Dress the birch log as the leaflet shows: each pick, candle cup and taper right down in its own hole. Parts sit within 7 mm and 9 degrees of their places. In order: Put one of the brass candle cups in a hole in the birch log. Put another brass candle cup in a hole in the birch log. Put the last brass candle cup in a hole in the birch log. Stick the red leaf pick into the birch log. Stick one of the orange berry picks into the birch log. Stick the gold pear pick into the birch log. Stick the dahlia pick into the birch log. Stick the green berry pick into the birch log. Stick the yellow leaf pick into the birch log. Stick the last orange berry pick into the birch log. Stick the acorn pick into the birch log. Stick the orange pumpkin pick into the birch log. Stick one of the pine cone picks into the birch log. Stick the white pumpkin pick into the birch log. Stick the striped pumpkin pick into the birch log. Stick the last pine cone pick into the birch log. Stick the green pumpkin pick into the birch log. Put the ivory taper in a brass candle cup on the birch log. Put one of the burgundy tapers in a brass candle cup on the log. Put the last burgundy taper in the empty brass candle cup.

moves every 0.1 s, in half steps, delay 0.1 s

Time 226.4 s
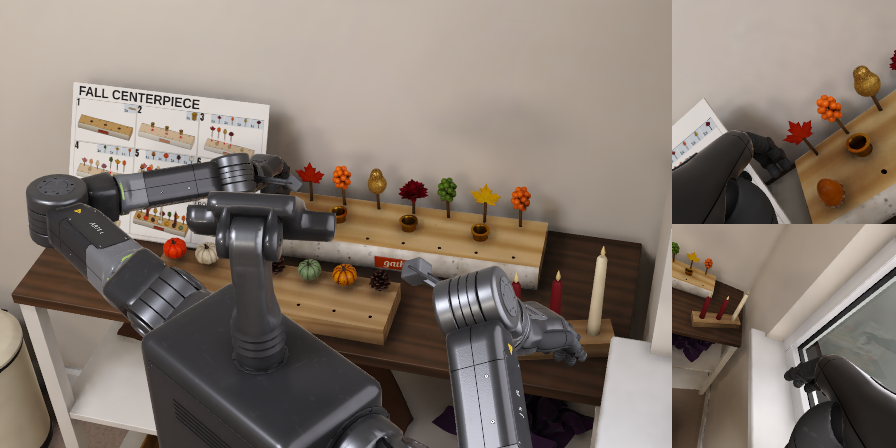C539 R539745477500600500572500569096t515488623i521606624m504606625r487607622l472604602e525728388 L444824667506597524475525407058t515490624i524417625m506417625r490459566l479460559e370762596

L386508472e473374441
L384510473
L384512471
L386516470
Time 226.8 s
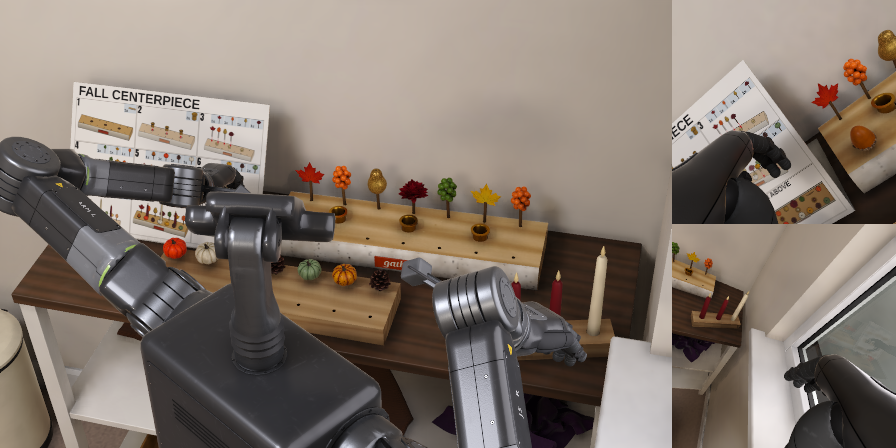C539 R539745477500600500572500569096t515488623i521606624m504606625r487607622l472604602e525728388 L424826663507597524475525407058t515490624i524417625m506417625r490459566l479460559e365743585

L390520472498500500500
L405528476
L426536482
L451538489
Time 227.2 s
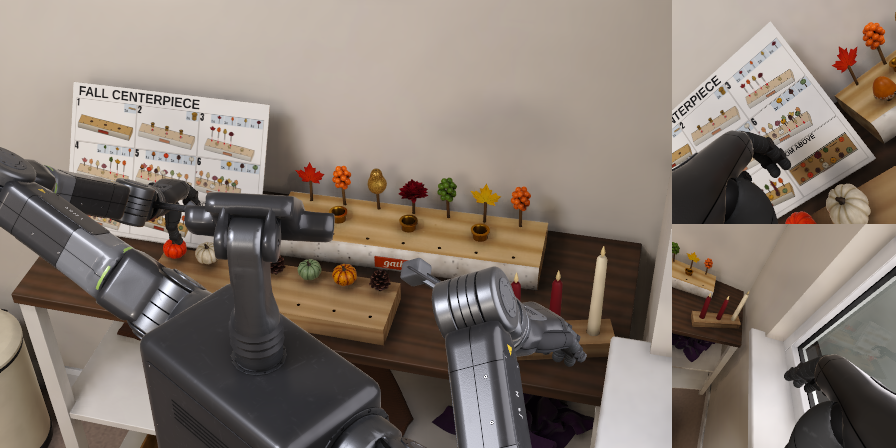C539 R539745477500600500572500569096t515488623i521606624m504606625r487607622l472604602e525728388 L405831658507597523475524406058t515490624i524417625m506417625r490459566l479460559e359742575

L475534495
L492524497
hold
hold
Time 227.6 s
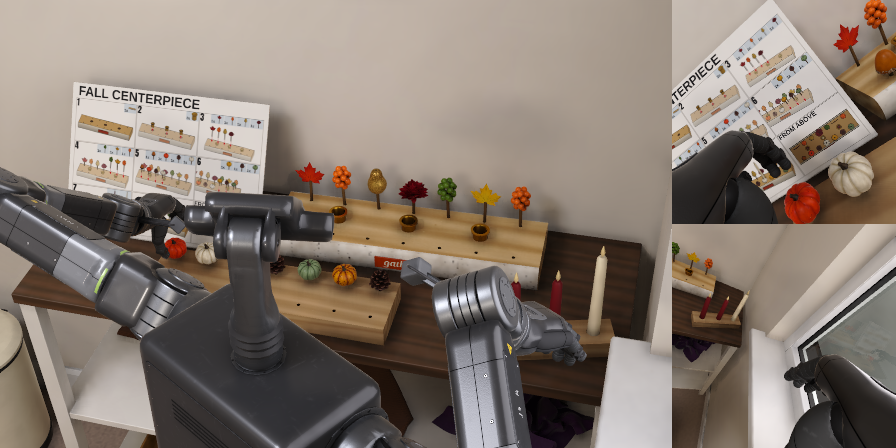C539 R539745477500600500572500569096t515488623i521606624m504606625r487607622l472604602e525728388 L401837657507597523474524406058t515490624i524417625m506417625r490459566l479460559e357746575

hold
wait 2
L502512504t500495500i500505500m500505500
L505524506500500502500
L505530506t500495500i500505500m500505500
